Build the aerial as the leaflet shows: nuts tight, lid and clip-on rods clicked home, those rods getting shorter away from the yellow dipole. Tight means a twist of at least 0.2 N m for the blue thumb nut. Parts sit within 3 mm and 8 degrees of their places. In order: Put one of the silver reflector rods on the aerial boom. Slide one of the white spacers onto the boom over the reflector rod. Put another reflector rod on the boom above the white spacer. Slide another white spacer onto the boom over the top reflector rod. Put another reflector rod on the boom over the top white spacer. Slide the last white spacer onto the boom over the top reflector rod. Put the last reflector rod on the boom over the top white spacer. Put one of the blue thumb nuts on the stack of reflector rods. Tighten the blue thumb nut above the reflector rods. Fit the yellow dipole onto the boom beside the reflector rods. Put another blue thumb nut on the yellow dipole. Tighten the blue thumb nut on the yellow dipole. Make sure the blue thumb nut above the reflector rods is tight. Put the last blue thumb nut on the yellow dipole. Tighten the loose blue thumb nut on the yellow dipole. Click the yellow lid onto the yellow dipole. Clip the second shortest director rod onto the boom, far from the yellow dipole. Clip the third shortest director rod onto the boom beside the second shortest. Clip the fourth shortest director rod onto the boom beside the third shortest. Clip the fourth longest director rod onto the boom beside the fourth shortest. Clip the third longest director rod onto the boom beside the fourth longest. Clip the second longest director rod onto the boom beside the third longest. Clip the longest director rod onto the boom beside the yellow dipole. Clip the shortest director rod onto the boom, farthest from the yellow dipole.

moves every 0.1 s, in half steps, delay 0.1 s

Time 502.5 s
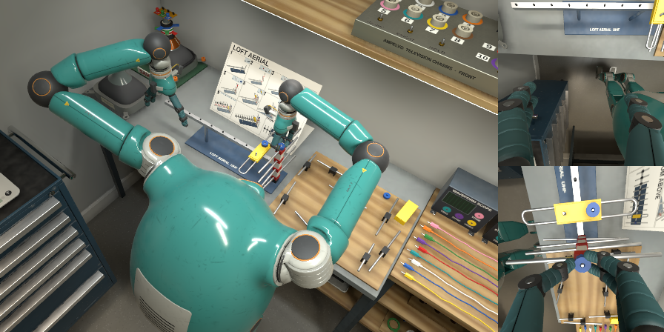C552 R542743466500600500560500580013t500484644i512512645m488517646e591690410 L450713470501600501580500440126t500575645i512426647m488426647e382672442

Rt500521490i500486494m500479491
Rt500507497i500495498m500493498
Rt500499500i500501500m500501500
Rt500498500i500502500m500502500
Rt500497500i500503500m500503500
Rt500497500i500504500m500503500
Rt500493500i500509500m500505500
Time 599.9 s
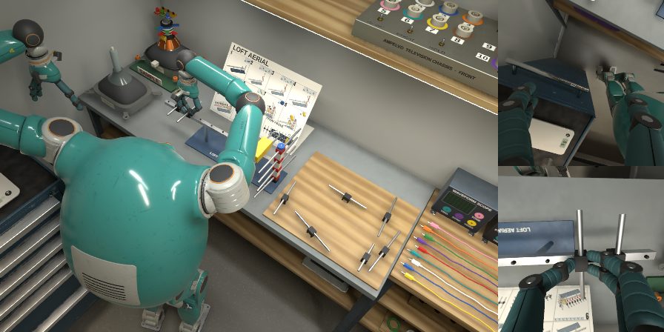C552 R459763523498600502416497554013t500485644i512516645m488515646e514707470 L364713476500600501596500471126t500575645i512426647m488426647e310672427

hold
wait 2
Rt500526487i500480492m500479491
Rt500509497i500493498m500493498
Rt500499500i500501500m500501500
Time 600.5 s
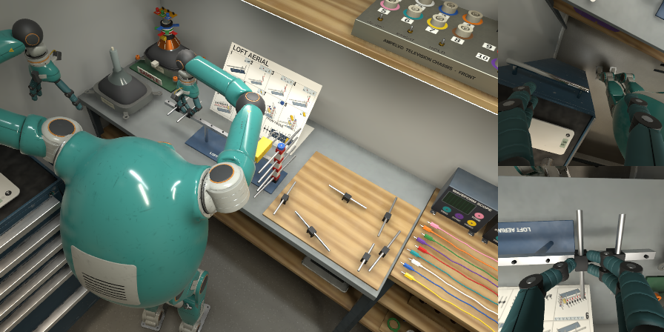C552 R459762523498600502416497554014t500485645i512516646m488515646e514707470 L364712476500600501596500471126t500575645i512426647m488426647e310672427

Rt500498500i500502500m500502500
Rt500498499i500503499m500502499
R500502498
Ri500501500
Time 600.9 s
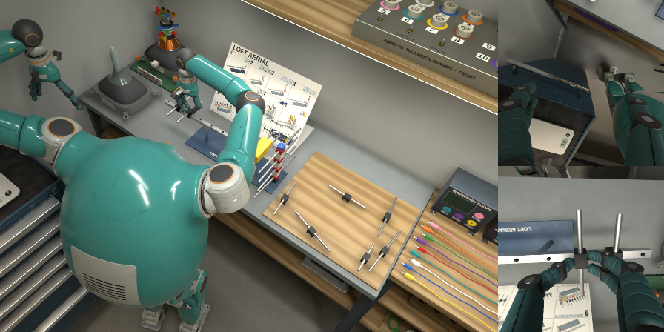C552 R459761523498600503416497554019t500482645i512518646m488517646e514706470 L364712476500600501596500471126t500575645i512426647m488426647e310672427

Ri500499500m500501500
R500500498
R500486500i500499500
R500470500t500499500i500501500m500502500
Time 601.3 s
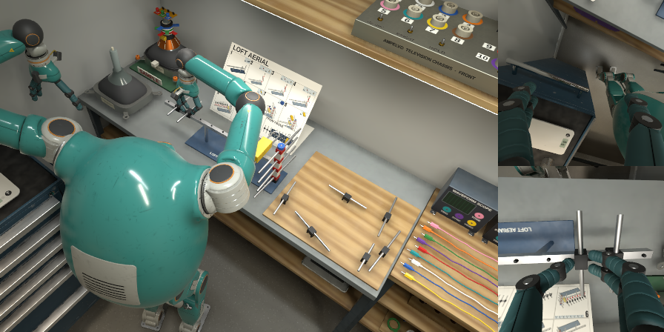C552 R459761523498600502416497554020t500482644i512518645m488518646e514706470 L364713476500600501596500471126t500575645i512426647m488426647e310672427

R500466500t500498501i500502501m500502501e500474502
R500472500
R502484500t500498501
hold
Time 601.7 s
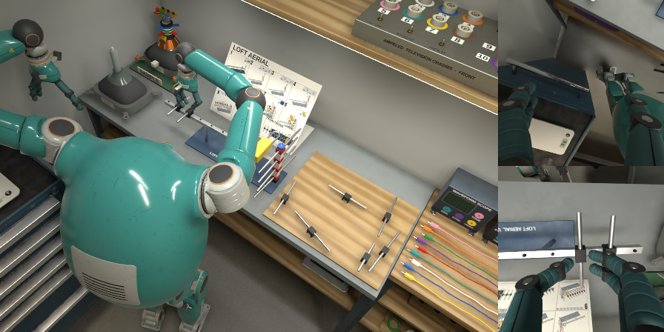C552 R459755523498600502416497554023t500480645i512519646m488520647e514702471 L364713476500600501596500471126t500575645i512426647m488426647e310672427

R500498500t500499500
hold
B500499499
R500502500 B499496489
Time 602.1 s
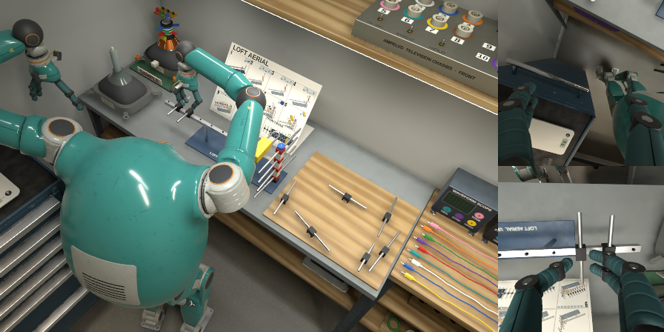C552 R459754523498600502416497554024t500479645i512520646m488520647e514701471 L364713476500600501596500471126t500575645i512426647m488426647e310672427

B497491472
B495486456
B494483448
B494484451
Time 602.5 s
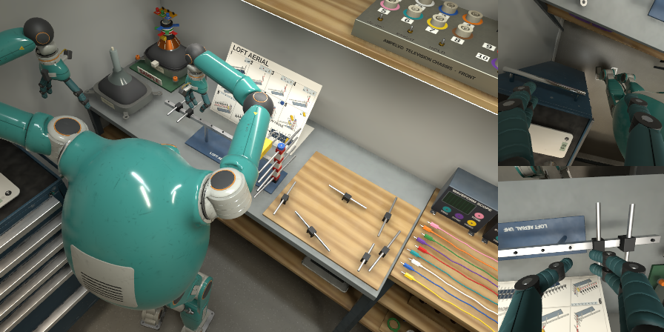C552 R471754519498600502420498560024t500479645i512520646m488520647e522701463 L373713480501600501593500464126t500575645i512426647m488426647e316672434

B496488464
B498495483
hold
hold
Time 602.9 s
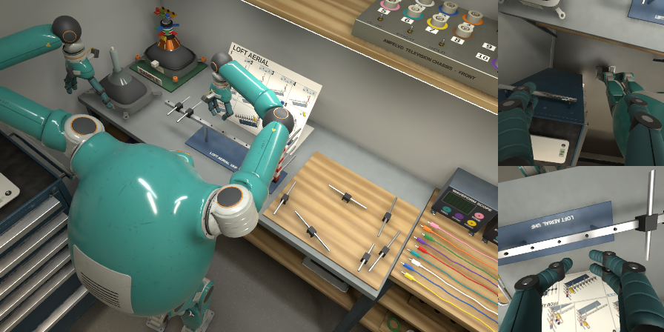C552 R489754511498600503427497568024t500479645i512520646m488520647e534701450 L388712483500600501589500454126t500575645i512426647m488426647e325672444

hold
hold
hold
hold
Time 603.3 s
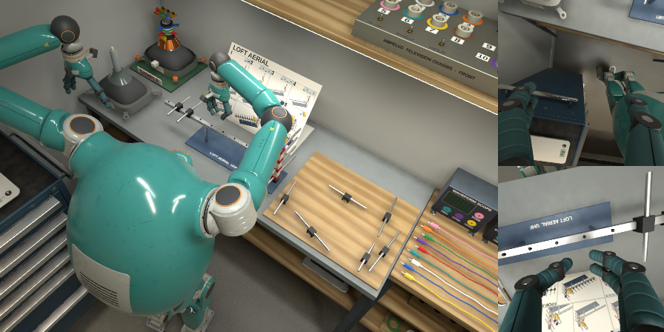C552 R488754512498600502427497568024t500479645i512520646m488520647e533701450 L387713483500600501589500454126t500575645i512426647m488426647e325672444

hold
R521494489500508500500
R543484477500516500500
R568476464500524500500
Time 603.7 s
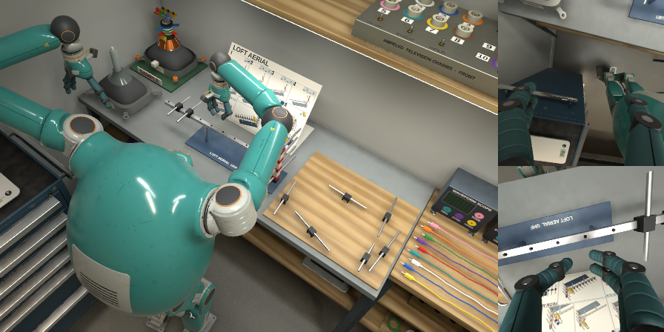C552 R490754511499600502428497570024t500479645i512520646m488520647e535701449 L386713483501600501589500454126t500575645i512426647m488426647e325672444

R583472455498528500500
R589470451498532502500
R591468451498532502500e575482444
R591468451498532500500
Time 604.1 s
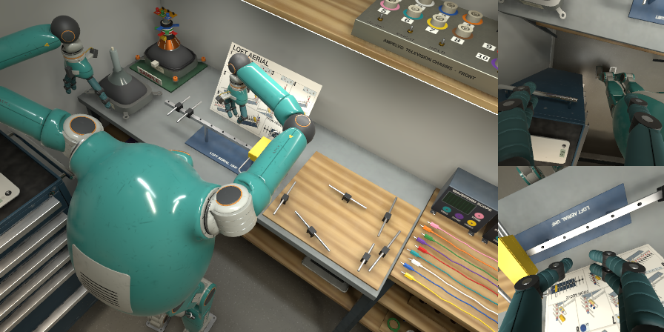C552 R506748502499600503444497583024t500479645i512520646m488520647e551699440 L387713483501600501589500454126t500575645i512426647m488426647e325672444

R591468451498532500500
R591470451498532500500
R593470452500534500500
R593470450498534500500
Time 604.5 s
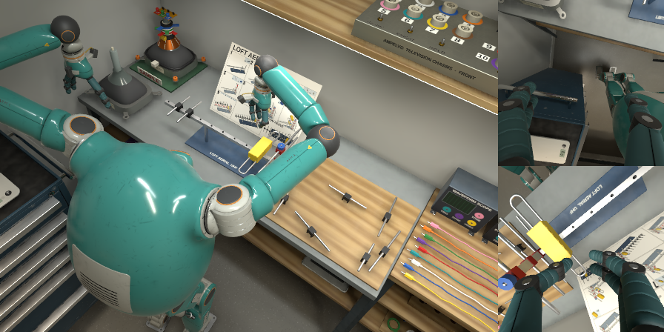C552 R526741491499600502466497594024t500479645i512520646m488520647e565696427 L387713483501600501589500454126t500575645i512426647m488426647e325672444

R593474450498532500500e542480430
R591486451498532500500e538484428
R593500450498534500500
R591520451498532500500
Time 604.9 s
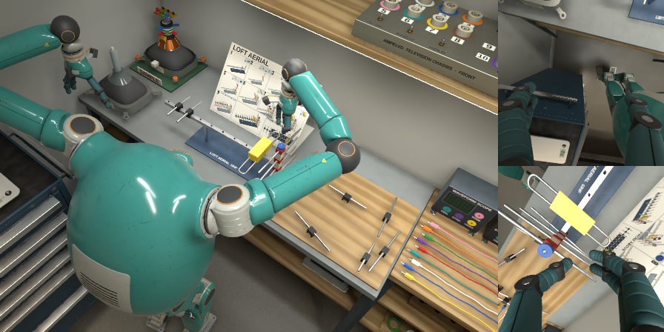C552 R546736480499600502490498599024t500479645i512520646m488520647e575692411 L387713483501600501589500454126t500575645i512426647m488426647e325672444

R589536453500530500500
R585550455500530500500
R581558457498530500500
R579562459498528500500
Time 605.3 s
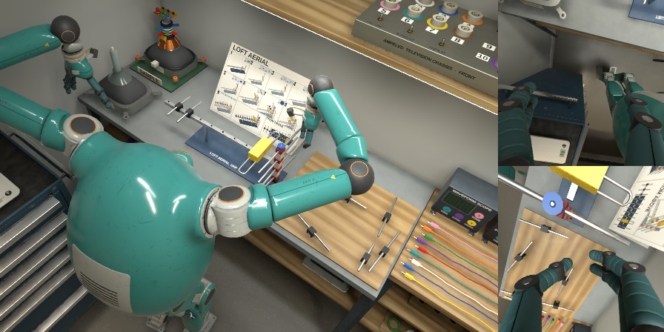C552 R566743469499600502514498599024t500479645i512520646m488520647e581695396 L387713483501600501589500454126t500575645i512426647m488426647e325672444

R579562459498528498500
R579562457500528498500e509508452
R579562457500528500500e507506458
R579562457500528500500
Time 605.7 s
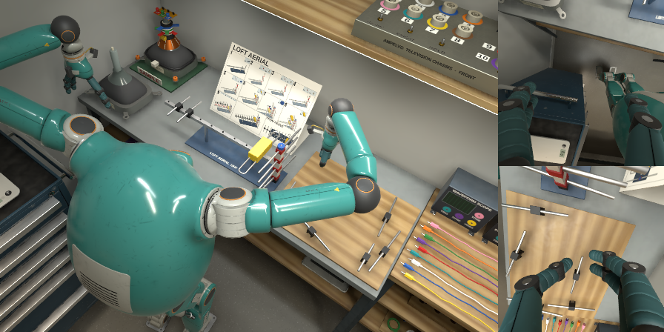C552 R583756460500600501535499594024t500479645i512520646m488520647e583698385 L387713483501600501589500454126t500575645i512426647m488426647e325672444

R577560459500526500500
R573560460498524500500
R564552464498524498500
R550538473500518498500
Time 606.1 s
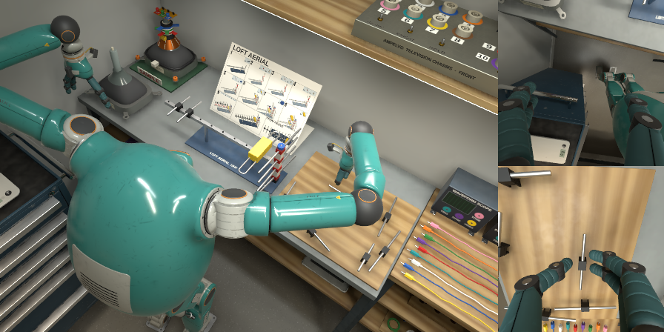C552 R600770451499600500553500585024t500479645i512520646m488520647e584701379 L387713483501600501589500454126t500575645i512426647m488426647e325672444

R535526482500512500500
R517514491500506500500
R504504498
hold
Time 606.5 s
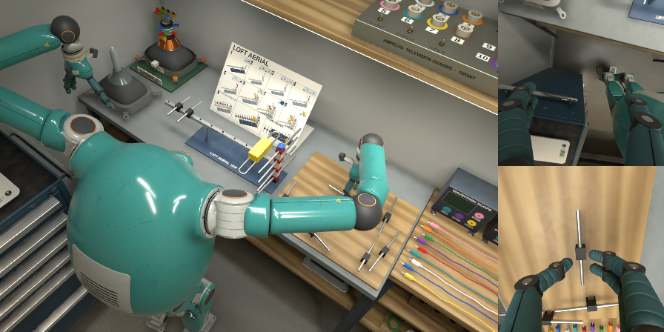C552 R607776447499600500561500579024t500479645i512520646m488520647e584704377 L387713483500600501589500454126t500575645i512426647m488426647e325672444

R500500500
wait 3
R498500502
hold
hold
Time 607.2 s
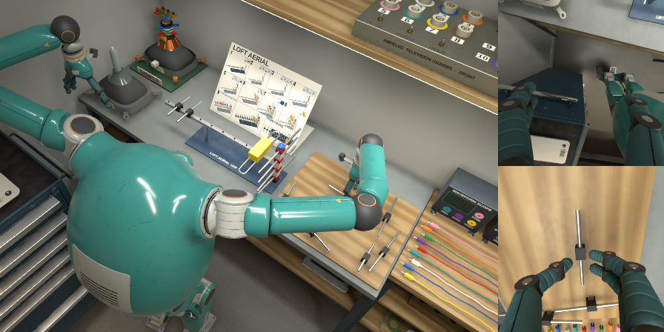C552 R607776447500600500561500579024t500479645i512520646m488520647e584704377 L387713483500600501589500454126t500575645i512426647m488426647e325672444

hold
R502514498
R502530496
R502536496
R500532498
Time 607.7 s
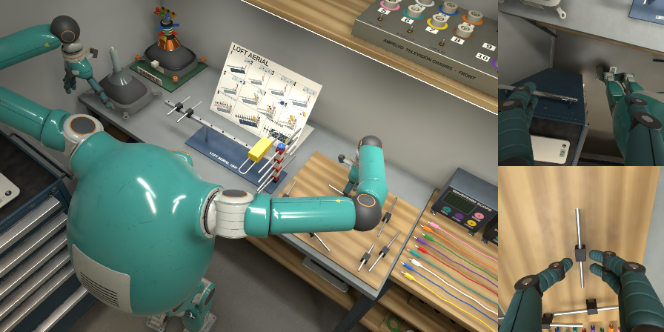C552 R608779446500600500561500579024t500479645i512520646m488520647e584705378 L387713483500600501589500454126t500575645i512426647m488426647e325672444

R500528500
R500524500
R500514500
hold
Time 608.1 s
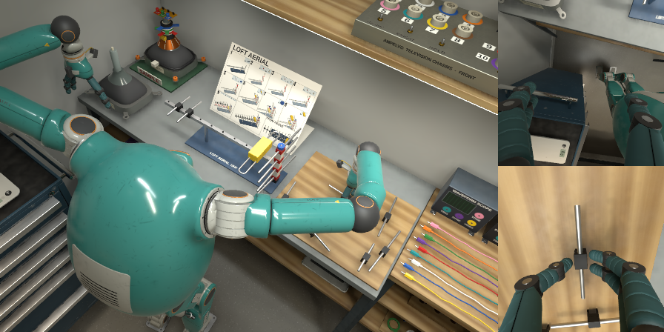C552 R608785446500600500561500579024t500479645i512520646m488520647e584708378 L387713483500600501589500454126t500575645i512426647m488426647e325672444

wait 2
Rt500505500i500496500m500494500
hold
Ri500495500
Rt500499500i500495500m500499499
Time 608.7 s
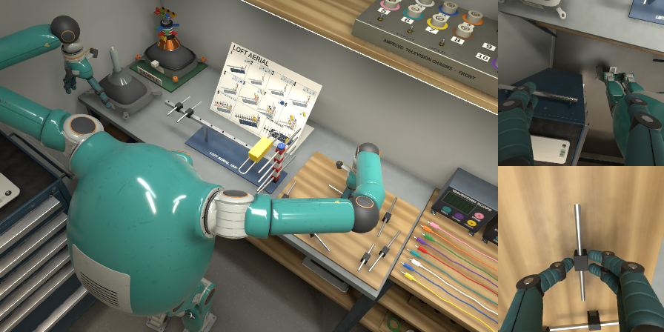C552 R608786446500600500561500579019t500482645i512518646m488517647e584708378 L387713483500600501589500454126t500575645i512426647m488426647e325672444

Rt500503499i500498500m500497499
Rt500508497i500496498m500493497
Rt500514495i500493497m500490497
Rt500514495i500492497
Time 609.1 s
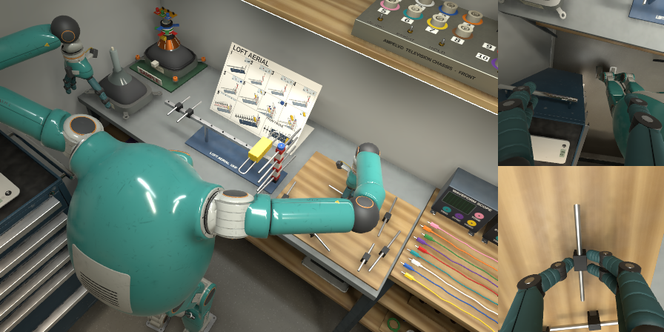C552 R608786446500600500561500579017t500482645i512516647m488516647e584708378 L387713483500600501589500454126t500575645i512426647m488426647e325672444

R500494500i500491497m500490497
R500482500m500489496
R500470500
R500462500
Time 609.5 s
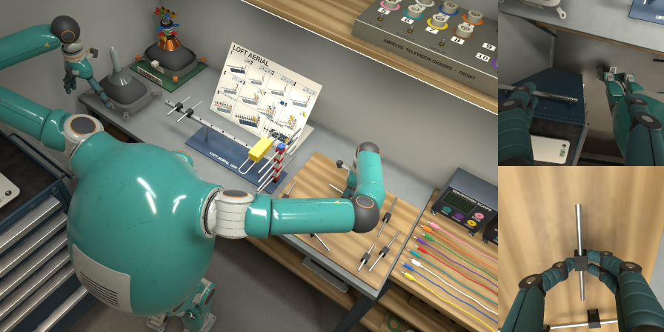C552 R608784446500600500561500579015t500484645i512516646m488516647e584708378 L387713483500600501589500454126t500575645i512426647m488426647e325672444

R500460500
R500468500
R500480500e500484500
hold
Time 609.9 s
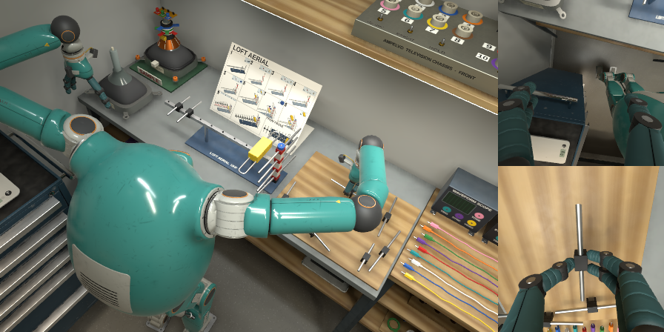C552 R608777446500600500561500579015t500484645i512516646m488516647e584704377 L387713483500600501589500454126t500575645i512426647m488426647e325672444

R500498500
hold
hold
R485484509500494500500
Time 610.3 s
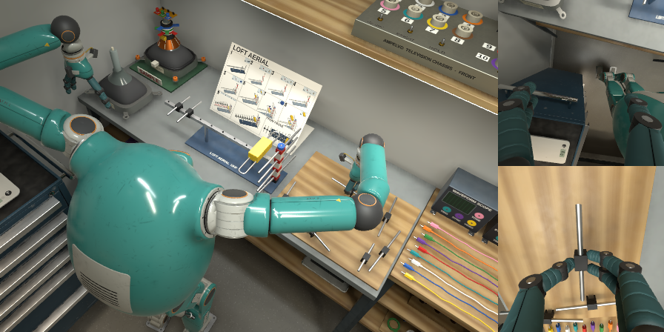C552 R608775446500600500561500579015t500484645i512516646m488516647e584703377 L387713483500600501589500454126t500575645i512426647m488426647e325672444

R467464518500488500500
R446442527500482500500
R434430534500478500500
R430426538500476500500
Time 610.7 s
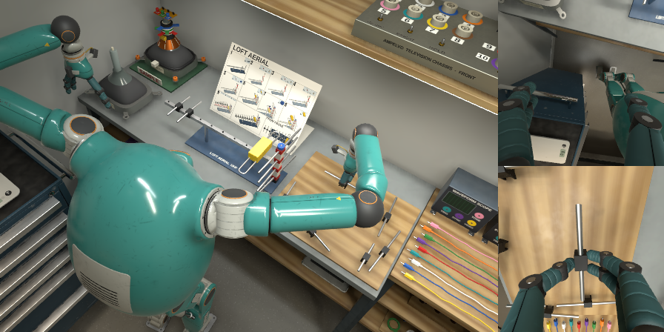C552 R599766451500600500553500585015t500484645i512516646m488516647e584700378 L387713483500600501589500454126t500575645i512426647m488426647e325672444

R427426540500476500500
R428424538500476502500
R428424538500476502500
R425428540500476502500e491476546
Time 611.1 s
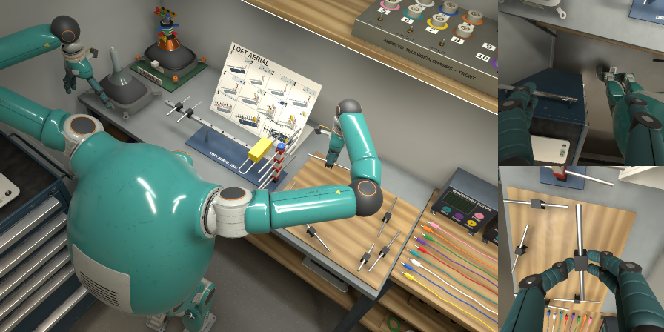C552 R584750459500600500536500593015t500484645i512516646m488516647e583696383 L387713483500600501589500454126t500575645i512426647m488426647e325672444

R425434540500476500500
R419444543500472500500
R415456545500470500500
R409472547500468500500
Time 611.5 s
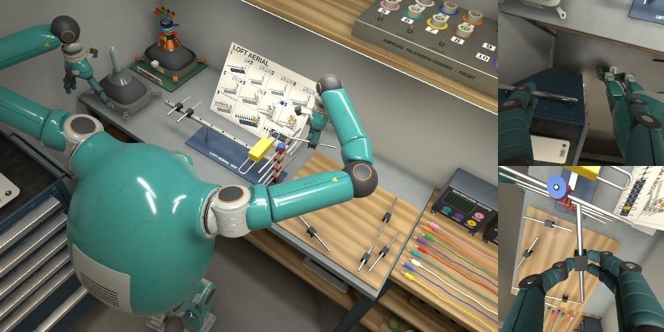C552 R567736468500600500517500599015t500484645i512516646m488516647e581692394 L387713483500600501589500454126t500575645i512426647m488426647e325672444

R405482550500468502500
R403492552500468502500
R403500550500468500500e464498572
R403510550502468500500
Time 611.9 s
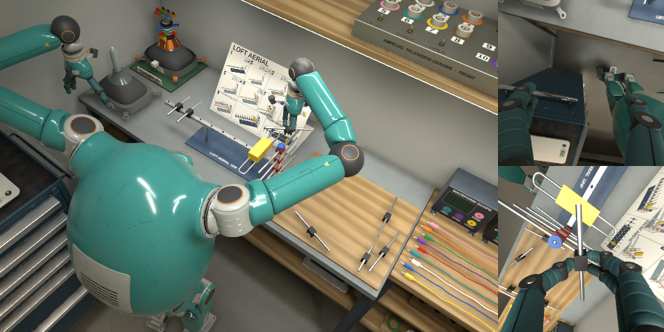C552 R546733479500600500493500600015t500484645i512516646m488516647e575692410 L387713483500600501589500454126t500575645i512426647m488426647e325672444

R405516550502468500500
R405524550500466502500
R405524550500468502500
R405524548502468500500
